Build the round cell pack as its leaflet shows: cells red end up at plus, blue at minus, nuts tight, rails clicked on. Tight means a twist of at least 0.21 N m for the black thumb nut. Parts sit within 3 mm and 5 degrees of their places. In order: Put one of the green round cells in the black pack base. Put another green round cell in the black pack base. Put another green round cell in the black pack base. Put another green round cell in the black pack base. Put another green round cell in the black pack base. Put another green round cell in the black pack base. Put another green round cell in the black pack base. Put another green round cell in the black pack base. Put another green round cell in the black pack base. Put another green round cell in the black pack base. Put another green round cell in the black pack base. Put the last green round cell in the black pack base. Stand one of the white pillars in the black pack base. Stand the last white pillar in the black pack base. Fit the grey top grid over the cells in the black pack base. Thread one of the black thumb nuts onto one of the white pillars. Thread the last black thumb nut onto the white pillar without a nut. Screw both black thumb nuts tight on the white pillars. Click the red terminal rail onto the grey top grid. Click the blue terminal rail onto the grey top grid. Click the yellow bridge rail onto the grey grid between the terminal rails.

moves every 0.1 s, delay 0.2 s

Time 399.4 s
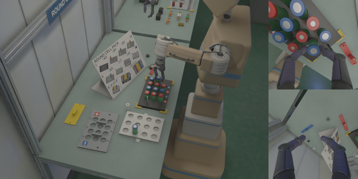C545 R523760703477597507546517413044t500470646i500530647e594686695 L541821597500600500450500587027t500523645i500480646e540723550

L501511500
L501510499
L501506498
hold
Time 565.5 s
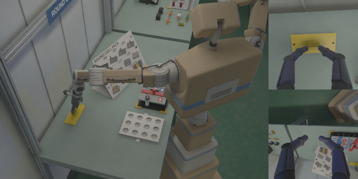C545 R615758627490597522466517408031t500476646i500524646e675677608 L408832534477597507527500596028t500522646i500478647e457730501

L499513499t500498500i500503500
Lt500494499i500511499
Lt500488496i500520495
Lt500481493i500530489
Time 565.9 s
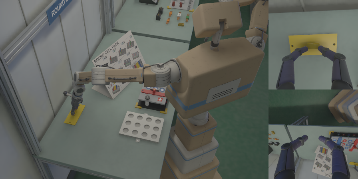C545 R616759627490597522466517408031t500476646i500524646e674677608 L407833535476597507526500596028t500521645i500477644e458732503

Lt500480493i500531489
L501507499t500490497i500521494
L502501498t500506501i500502501
L503497498t500517502i500487502
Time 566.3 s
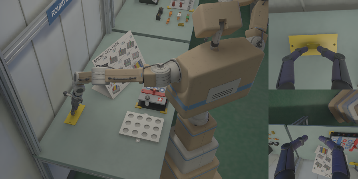C545 R616759627490597522466517408031t500476646i500524646e674677608 L407833535476597507526500596024t500519644i500479644e457731502

L504494498t500519502i500484502
L504493499t500519502i500481502
Lt500506501i500492501
Lt500500501i500498500
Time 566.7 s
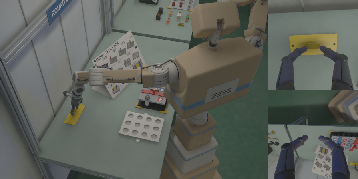C545 R615758627490597522466517408031t500476646i500524646e674677608 L407832535477597507527500596055t500537646i500466646e457729500

Lt500498500
hold
Lt500499499i500501500
L501499499
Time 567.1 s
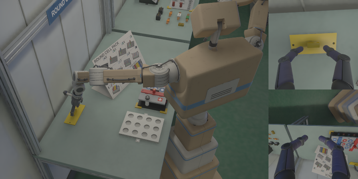C545 R615758627490597522466517408031t500476646i500524646e675677608 L408831534477597507527500596058t500537646i500463646e457729500

L500504500
L499509500499499500500
L498509501
L499508500
L500504500
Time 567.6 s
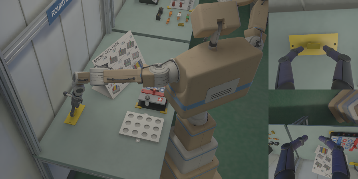C545 R615758627490597522466517408031t500476646i500524646e675677608 L407835535477597506526501597057t500536646i500464646e458732503

L501500499
hold
hold
Lt500495500i500505500
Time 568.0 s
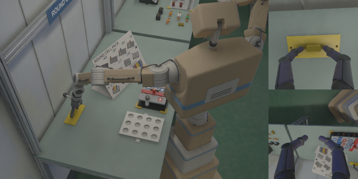C545 R615758627490597522466517408031t500476646i500524646e675677608 L406837535477597506526501597057t500536646i500464646e458734504

hold
Li500505500
Lt500496500i500505500
Lt500496500i500505500
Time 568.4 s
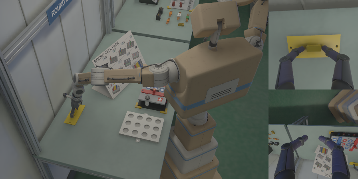C545 R615758627490597522466517408031t500476646i500524646e675677608 L406837535477597506526501597047t500532646i500468646e458734504

Lt500496500i500505500
Lt500496500i500505500
Lt500501500i500505500
Li500501500
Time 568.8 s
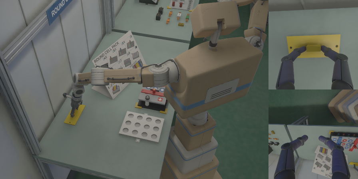C545 R615758627490597522466517408031t500476646i500524646e675677608 L406837535477597506526501597038t500528646i500473647e458734504

Lt500491498i500512497
Lt500481495i500525491
Lt500475491i500534485
L502496500
L502485499t500475491i500535484
L502472499t500476491
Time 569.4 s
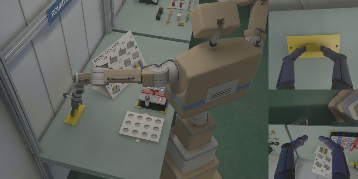C545 R615758627490597522466517408031t500476646i500524646e675677608 L406836535477597506526501597034t500526645i500476646e458733504

L506457499500501500500
L512446500500503500500
L523445500500507500500
L534450501500511500500
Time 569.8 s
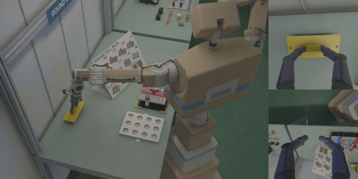C545 R615758627490597522466517408031t500476646i500524646e675677608 L408823535477597506527500596034t500526645i500476646e456723495

L546462502500514500500
L554476502499516499500
L558487503499519499500
L560495504499520499500
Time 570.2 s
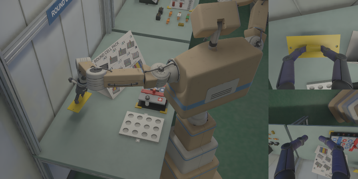C545 R615758627490597522466517408031t500476646i500524646e675677608 L427804536478597511547500589034t500526645i500476646e457719480

L560498507499519499500
L561498510499519499500
L560499514500520499500
L560499517500521499500
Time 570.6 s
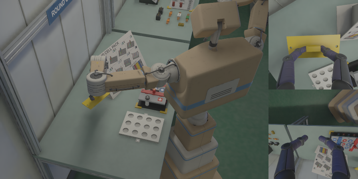C545 R615758627490597522466517408031t500476646i500524646e674677608 L449803539481597516567501574034t500526645i500476646e458719479

L558499520499520498500
L558499522499520498500e499489549
L558499525500520499500
L556498526500519499500
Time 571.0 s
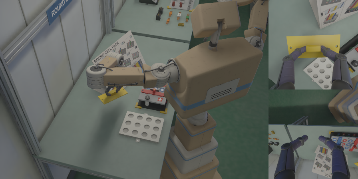C545 R615758627490597522466517408031t500476646i500524646e674677608 L474803547487597520586501550034t500526645i500476646e456716495

L555498527500519499500
L555499527500520499500
L554499527500520499500e527495557
L553498527500519500500
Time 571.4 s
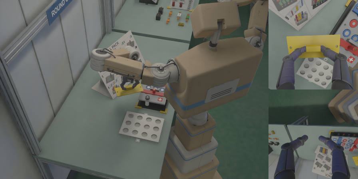C545 R615758627490597522466517408031t500476646i500524646e674677608 L498803559493597523597501523034t500526645i500476646e463713522

L553498527500519500500
L554499527500519499500
L550505525500518499500
L543512522501516499500
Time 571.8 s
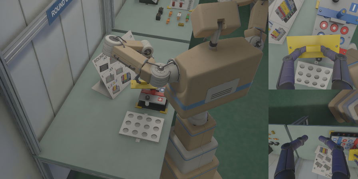C545 R615758627490597522466517408031t500476646i500524646e674677608 L521804572500597523600501494034t500526645i500476646e478712544

L526517513501510499500
L511519505501504500500
L502512500501501500500
hold
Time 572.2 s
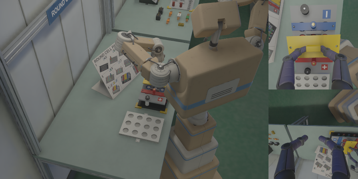C545 R616759627490597522466517408031t500476646i500524646e675677608 L537810580505597522597501475034t500526645i500476646e488719553

hold
hold
L499499499
hold
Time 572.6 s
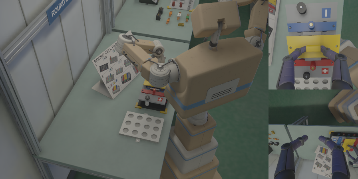C545 R615758627490597522466517408031t500476646i500524646e675677608 L537812580505597523597501474034t500526645i500476646e487720553

L498499498
L497499497
L496500496501500499500
L497501497
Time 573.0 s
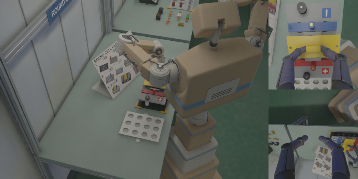C545 R615758627490597522466517408031t500476646i500524646e675677608 L536813580505597523597501474034t500526645i500476646e487720553

L498503498
L499504499
L500504499
L500504499
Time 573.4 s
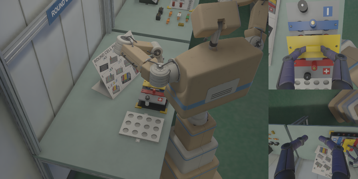C545 R615758627490597522466517408031t500476646i500524646e675677608 L535814580506597524597500474034t500526645i500476646e485722551

L500503499
L500503499
L500504498
L499505499
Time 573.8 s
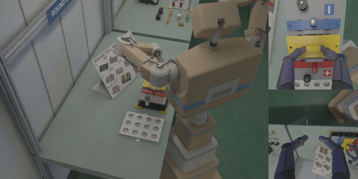C545 R615758627490597522466517408031t500476646i500524646e675677608 L536816580506597524597500474034t500526646i500476646e485724552

L499504499
L499504498
L499506498
L499498499
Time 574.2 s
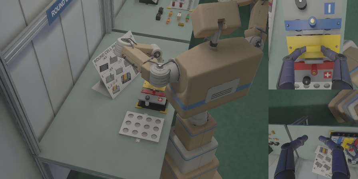C545 R616758627490597522466517408031t500476646i500524646e675677608 L536818580506597524597500474034t500526645i500476646e485725552

hold
hold
hold
hold
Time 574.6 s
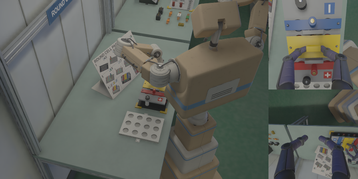C545 R615759627490597522466517408031t500476646i500524646e674678608 L536818580506597524597500474034t500526646i500476646e486725552

hold
L499498498
L499497498
hold
L499497498
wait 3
Lt500487496i500518494
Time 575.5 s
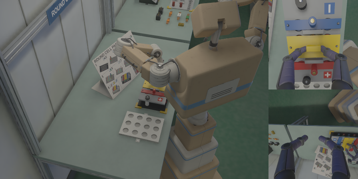C545 R616758627490597522466517408031t500476646i500524646e675677608 L536818580506597524597500474034t500526646i500476646e486725552

L499495498t500501500i500501500
L498491497t500502500i500498500
L498484496t500503500i500496500
L499469493t500509500i500488500
L498456493t500511500i500488500
L499447495t500507500i500491500
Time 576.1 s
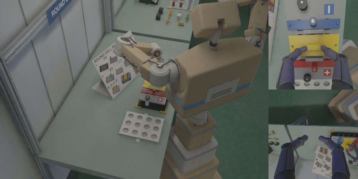C545 R615758627490597522466517408031t500476646i500524646e675677608 L535810578506597524597500474044t500531646i500472647e484719551

L500445497
L501455498
L501468498
L500483499
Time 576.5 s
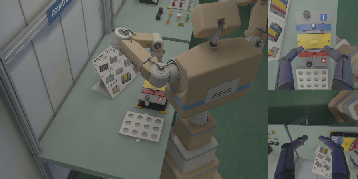C545 R615758627490597522466517408031t500476646i500524646e675677608 L535789577506597524597500474060t500539646i500463647e483703547

hold
hold
hold
hold
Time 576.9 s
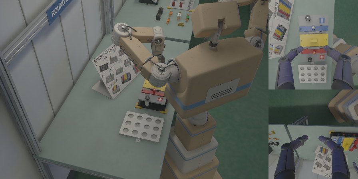C545 R615758627490597522466517408031t500476646i500524646e675678608 L535785577506597524597500474060t500539646i500463647e483700546

hold
L500499498
L499500498
hold
L500499498
hold
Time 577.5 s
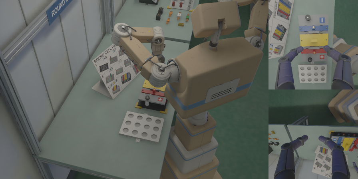C545 R615758627490597522466517408031t500476646i500524646e675677608 L534785577506597524597500474060t500539646i500463647e483700546

hold
hold
hold
hold
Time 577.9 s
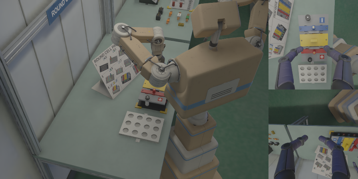C545 R615758627490597522466517408031t500476646i500524646e675677608 L535785577506597524597500474060t500539646i500463647e483700546

hold
hold
hold
hold
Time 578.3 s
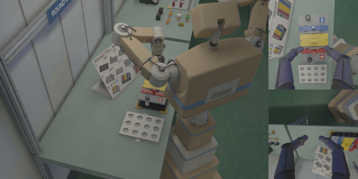C545 R615758627490597522466517408031t500476646i500524646e675677608 L535785577506597524597500474060t500539646i500463647e483700546

done
